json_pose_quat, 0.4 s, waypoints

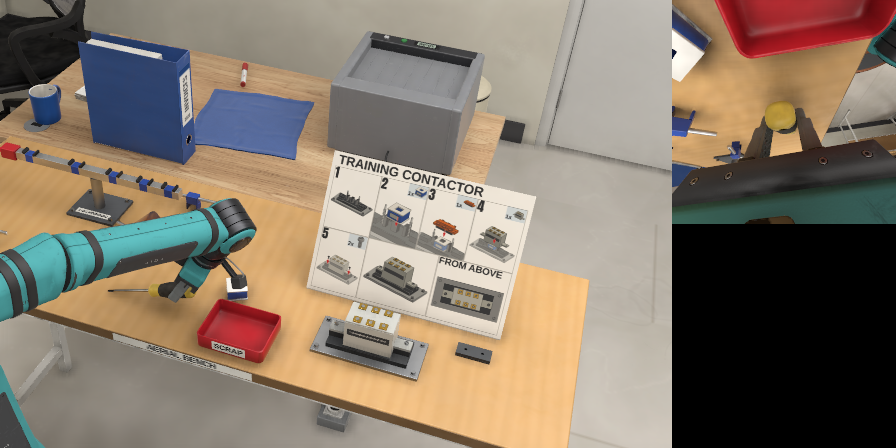R 479 -35 52, -9 49 -87, -98 -19 0, 32. Camera -531 -771 1230, 72 29 -63, 41 -91 6
{"arm": {"position": [0.479, -0.035, 0.052], "rotation": [0.166, -0.745, 0.615, 0.198], "gripper": 0.032}}

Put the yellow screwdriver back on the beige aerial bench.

{"arm": {"position": [0.481, -0.044, 0.017], "rotation": [0.164, -0.745, 0.615, 0.198], "gripper": 0.030}}
